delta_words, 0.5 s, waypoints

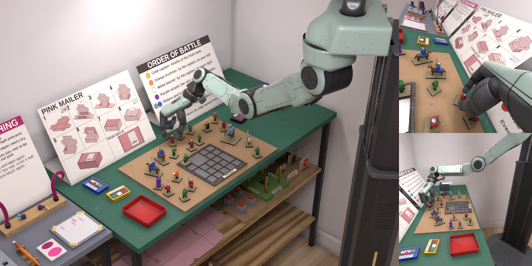R -121 1319 1979, -3 98 -21, -100 -4 -6, 9, tips 19 36 148, 21 76 150, 8 52 89, -13 48 79. Base. Camera 1370, -1 55 83, 100 1 0

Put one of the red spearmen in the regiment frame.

R right 0 close 9t500506500i501490500m500499499r500500500 B500500500
